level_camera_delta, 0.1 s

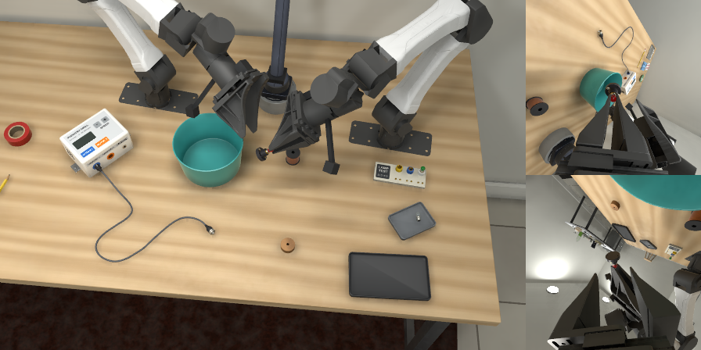R -49 995 711, 61 37 -70, 40 62 67, 53. L 11 1001 669, -82 58 -4, -58 -82 -1, 9. Camera 1188, -1 86 52, 100 1 0

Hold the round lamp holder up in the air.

R506505491500500500497 L500500500500500500497
